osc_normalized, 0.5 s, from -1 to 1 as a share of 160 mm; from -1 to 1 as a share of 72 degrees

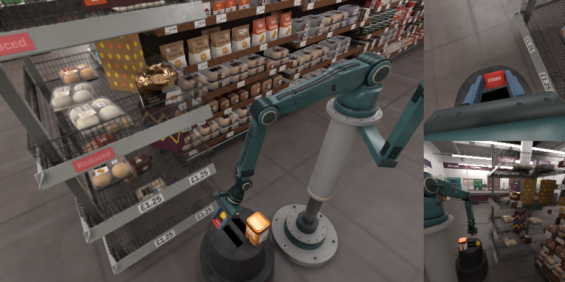R 470 271 493, 44 37 -82, 64 -77 0, 47. Camera 360 768 1363, 17 -75 -64, -98 -18 -6

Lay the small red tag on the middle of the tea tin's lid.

[-0.398, -0.041, 0.378, -0.001, -0.002, 0.057, 0.33]
